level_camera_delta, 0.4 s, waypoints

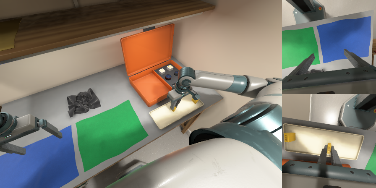R 208 632 389, 0 100 0, -87 0 -49, 15. L -418 515 139, 0 100 0, -88 0 -47, 128. Base. Head -28 52. Camera 1474, 0 79 61, 100 0 0

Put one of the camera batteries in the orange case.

R497445508500498500496 L500500500 B500500500
